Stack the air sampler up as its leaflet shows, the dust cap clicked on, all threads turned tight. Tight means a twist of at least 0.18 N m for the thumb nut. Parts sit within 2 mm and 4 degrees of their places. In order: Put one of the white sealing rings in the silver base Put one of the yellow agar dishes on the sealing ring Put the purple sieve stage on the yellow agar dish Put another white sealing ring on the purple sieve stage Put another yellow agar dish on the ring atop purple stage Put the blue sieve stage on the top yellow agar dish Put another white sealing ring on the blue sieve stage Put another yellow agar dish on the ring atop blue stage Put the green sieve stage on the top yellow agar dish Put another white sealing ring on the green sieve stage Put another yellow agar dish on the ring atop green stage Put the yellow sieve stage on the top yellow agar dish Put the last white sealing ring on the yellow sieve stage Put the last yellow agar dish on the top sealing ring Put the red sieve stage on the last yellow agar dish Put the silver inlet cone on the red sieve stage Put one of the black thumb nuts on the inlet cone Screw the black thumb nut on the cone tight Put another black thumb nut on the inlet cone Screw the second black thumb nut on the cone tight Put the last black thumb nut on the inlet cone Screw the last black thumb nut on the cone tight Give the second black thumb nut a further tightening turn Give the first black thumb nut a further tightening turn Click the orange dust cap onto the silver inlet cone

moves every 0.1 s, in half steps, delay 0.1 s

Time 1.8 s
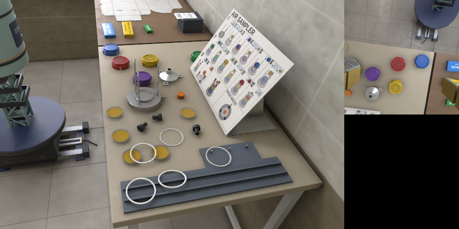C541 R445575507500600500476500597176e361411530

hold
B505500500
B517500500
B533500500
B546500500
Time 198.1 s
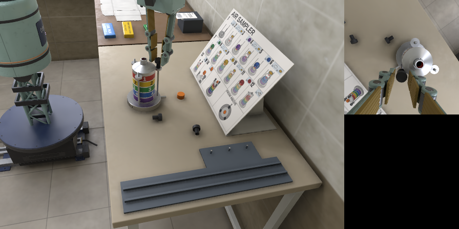C541 R495606448500600500410500544032e419444495

R500500500500416500500
R500500500500416500500
R500500500500416500500
R500500500500416500500
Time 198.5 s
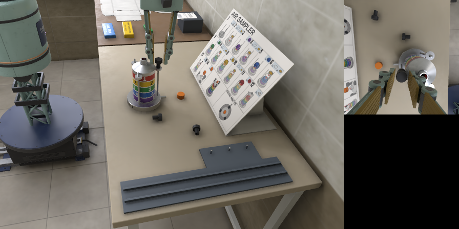C541 R495606448499600500403500477032e419444495

R500500500500416500500
R500500500500416500500
R500500500500436500489
R500500500500468500500
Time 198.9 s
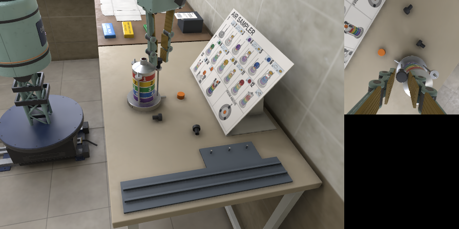C541 R495606448499600500427499432032e419444495

hold
hold
hold
hold
R500500500500518500496
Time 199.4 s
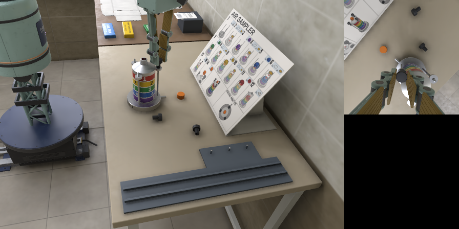C541 R495606448500600500432499426025e419444495

R500500500500550500500
R500500500500574500500
R500500500500582500500
R500500500499584498500
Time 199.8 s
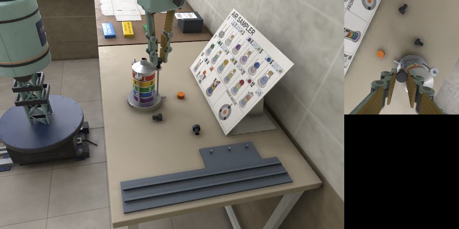C541 R495606448499600500410499456025e419444495

R500500500499584498500
R500500500500584500500
R500500500502584499500
R500500500500584500500
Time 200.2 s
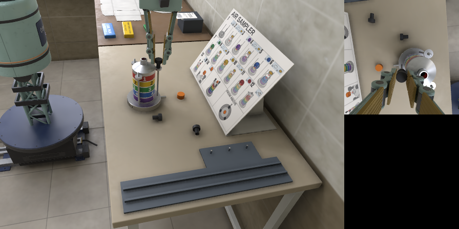C541 R495606448500600500401500515025e419444495

R500500500500584500500
R500500500500584500500
R500500500500584500500
R500500500500584500500
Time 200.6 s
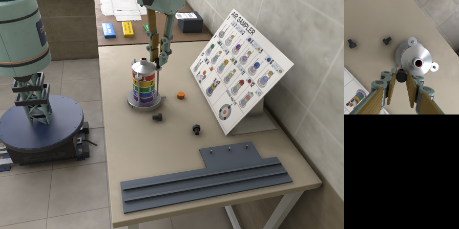C541 R494606448500600500427500569025e419444495

R500500500500584500500
R500500500500584500500
R500500500500584500500
R500500500500582500500
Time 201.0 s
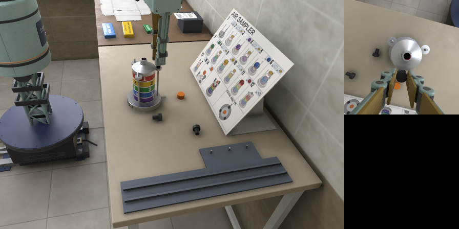C541 R495606448500600500472500596025e419444495

R500500500500582500500
R500500500500584500500
R500500500500584500500
R500500500500584500500
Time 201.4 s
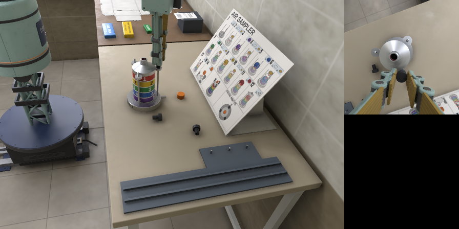C541 R495606448500600500538500592025e419444495

R500500500500584500500
R500500500500584500500
R500500500500584500500
R500500500500584500500
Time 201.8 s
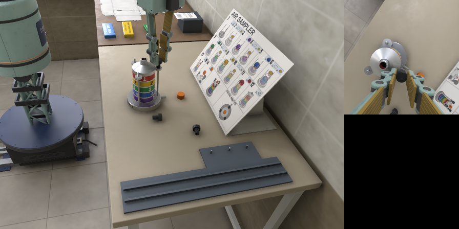C541 R494606448500600500584500554025e419444495

R500500500500584500500
R500500500500584500500
R500500500500584500500
R500500500500582500500
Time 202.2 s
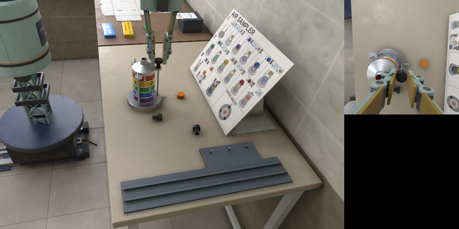C541 R494606448500600500600500496025e419444495

R500500500500582500500
R500500500500584500500
R500500500500584500500
R500500500500584500500
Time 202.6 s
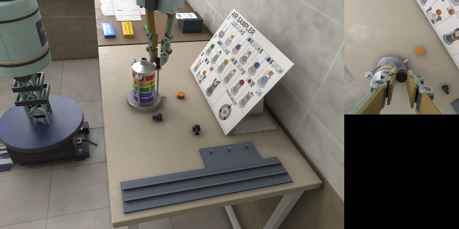C541 R494606448500600500585500447025e419444495

R500500500500584500500
R500500500500584500500
R500500500500584500500
R500500500500584500500
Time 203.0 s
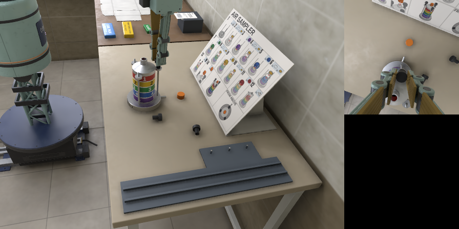C541 R494606448500600500533500405025e419444495

R500500500500584500500
R500500500500584500500
R500500500500572500500
R500500500500540500500
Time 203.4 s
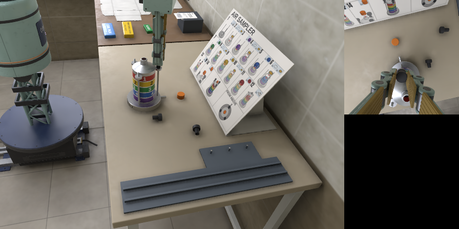C541 R494606448500600500473500404025e419444495

hold
hold
R500500500500500500510
R500500500500500500509
hold
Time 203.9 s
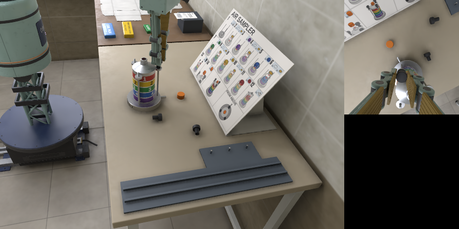C541 R494606448500600500463500407025e419444495

hold
hold
hold
R502478499
R503454497500496500500
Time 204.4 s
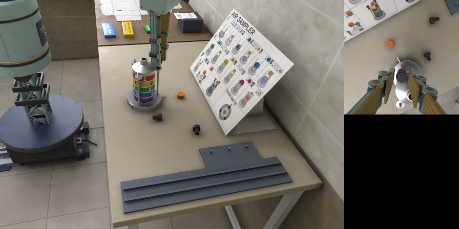C541 R494606448500600500463500407034e419443495

R511434488500482500500
R520438477501464502500
R533474465501446504500
R541514456501434504508
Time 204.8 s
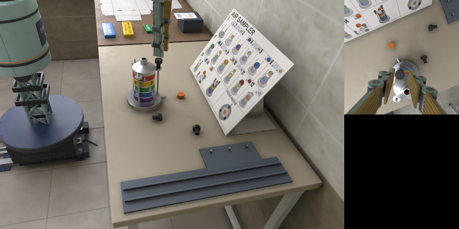C541 R497594445500600500480500402034e417442496

R547548448501426502500
R547558448501424502500
R546558451498424501500
R548562450498426501500
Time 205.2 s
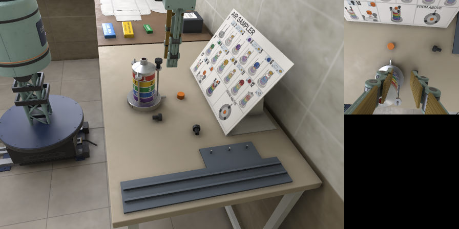C541 R506602435497600500531501405042e427456488

R544562451498426499500
R546562451496424499500
R546562451495424497500
R548560452495424497500
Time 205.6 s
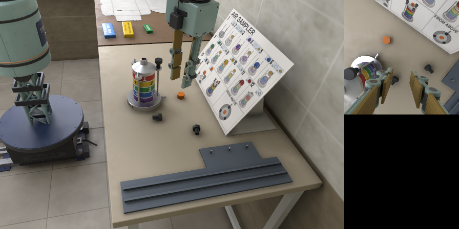C541 R514613426496600499570502429042e434467482

R545560449495426497500
R546562451495426497500
R543568456495432497500
R537572462497444497500
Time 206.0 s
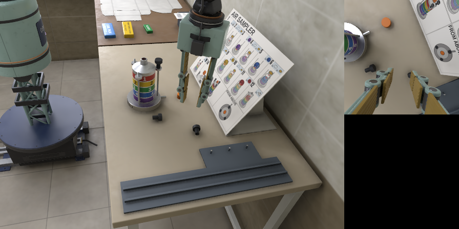C541 R525626415497600496598502481042e442486475

R522566477497464497500
R509552487496482495500
R503530497
hold
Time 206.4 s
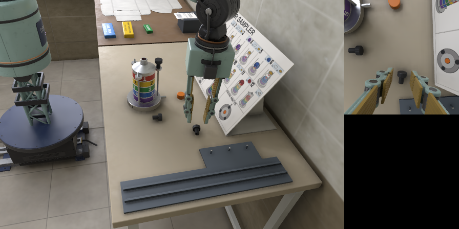C541 R529637411499600495600501503042e445494473

hold
hold
R500514500500500500500
R499528498
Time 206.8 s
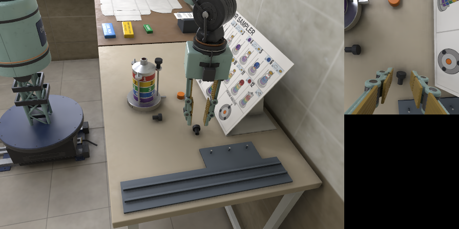C541 R529639411500600494600500503042e445494473

R499532498
R499524498
R500516500
R500514500
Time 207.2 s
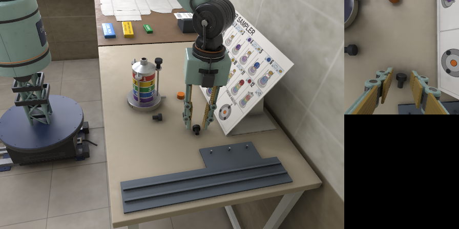C541 R529644411500600494600500504042e446497472

R501510502
R500506500
hold
hold
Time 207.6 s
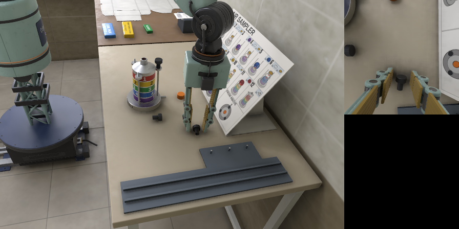C541 R529646411500600494600500504042e446498472

R500498500500500500472
hold
hold
hold
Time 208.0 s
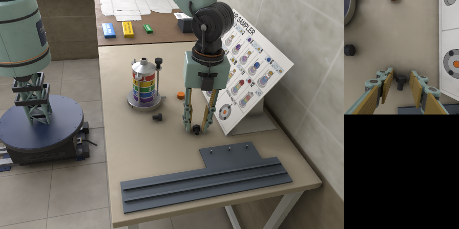C541 R529646411500600494600500504036e446498472

hold
hold
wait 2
R500478500
R499454502502498499500
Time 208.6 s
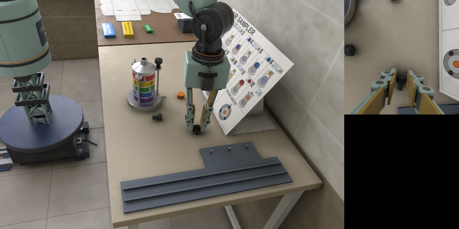C541 R529646411500600494600500504024e446498472

R491422505506488500500
R481410508513476502500
R466420512521460506500
R458442519529446508500
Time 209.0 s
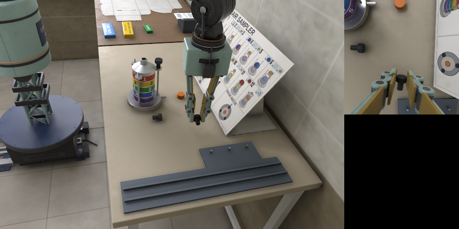C541 R526630412501600498599500515024e441487472

R450462521533438513500
R446466522534434517500
R444468523532432522500
R445470525529432527500
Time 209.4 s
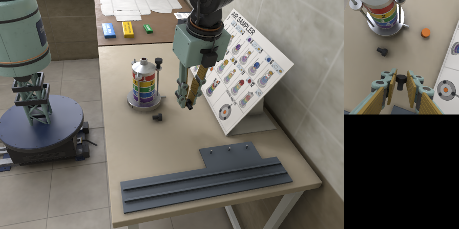C541 R516622416490598516583499556024e439491467

R445468525526432530500
R444470523522432533500
R444468523519430536500
R444468523513430538500
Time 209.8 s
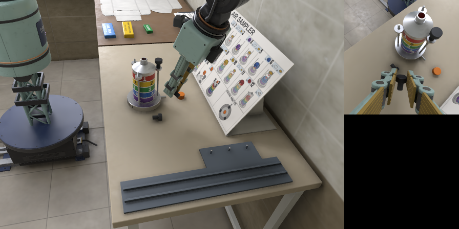C541 R506616420467592521553499585024e444498468

R444466523508430539500
R444468521503432539500
R449470519499434538500
R453470518496438537500
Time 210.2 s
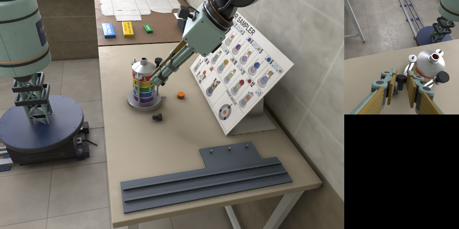C541 R495609424441580505508500600024e451499478

R460472518493444531500
R462474520492448528500
R466476520491450526500
R473480521490452524500
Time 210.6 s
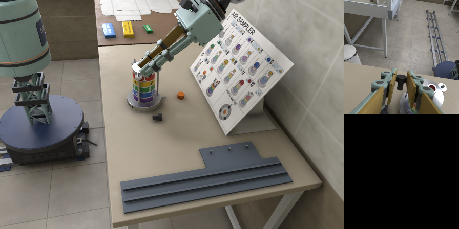C541 R485603428428564472464500593024e454486496

R477484521489456520500
R478486525489458518500
R481488527488460516500
R483490528488462514500
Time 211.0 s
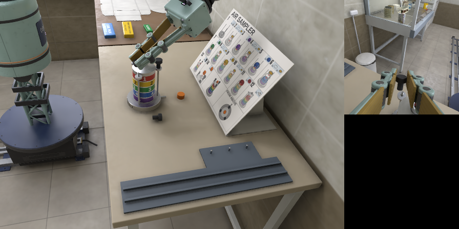C541 R480600433433551445437500577024e454476510

R486492529488464514500
R488494531487464512500
R491496532485464513500
R491496534484464511500
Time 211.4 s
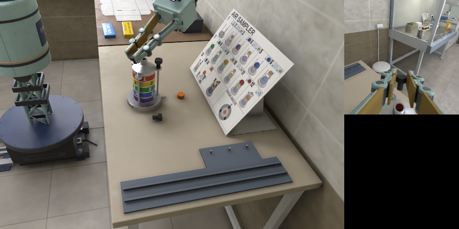C541 R477598438445540427420500560024e453471519

R494498535486464508500
R494498537486466508500
R494498537483466507500
R494500537483466507500
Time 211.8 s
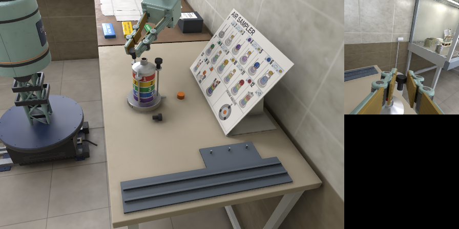C541 R475598446468527409406500533024e454468533

R494500537483466505500
R494500537482466503500
R494510535480468504500
R495522533482470503500
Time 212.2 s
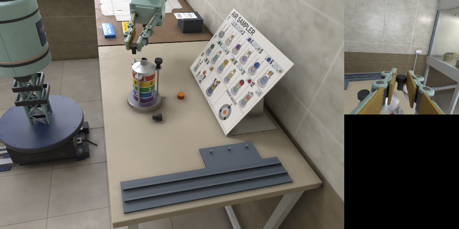C541 R474598453492514401400500508024e458471540

R497534524486478502500
R498538513492488500500
R501528504
R500514500
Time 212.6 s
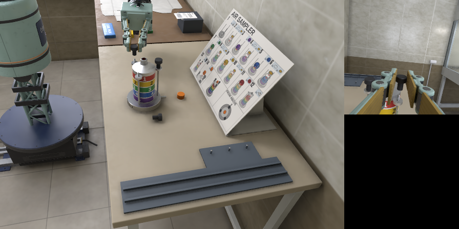C541 R473604458507506400400499493024e464482542

hold
hold
hold
hold
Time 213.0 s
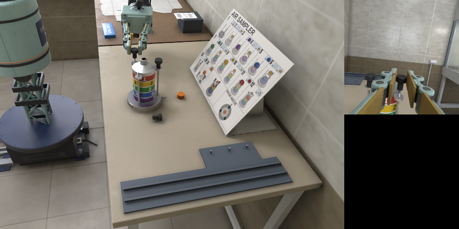C541 R474605458506506400400499494024e464482542

R500502500
R500506500
R500508500499498498500
R500510500
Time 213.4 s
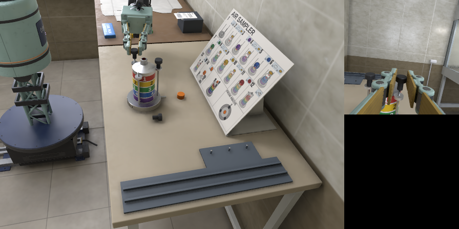C541 R474606458506506400400500494024e465483542

R500510500
R500512500
R500512500
R500510500
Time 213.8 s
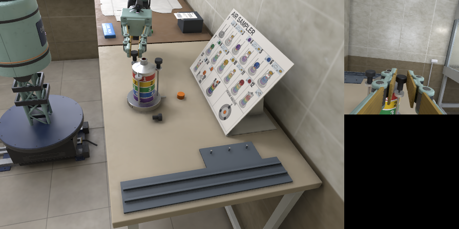C541 R473608458507506400400500493024e466484542

R502506499
hold
R500500500
hold
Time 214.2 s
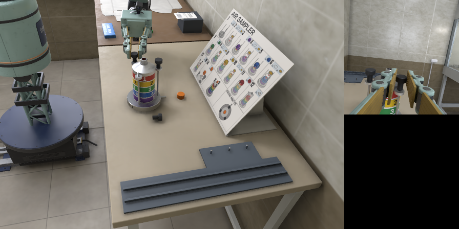C541 R473609458507506400400500493024e466486542

hold
hold
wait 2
R501500502500500500514
hold
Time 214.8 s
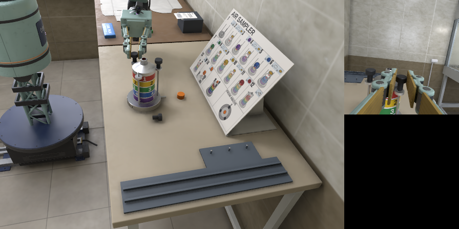C541 R473609458507506400400500493025e466486542

hold
hold
hold
hold
R500498500509500502500
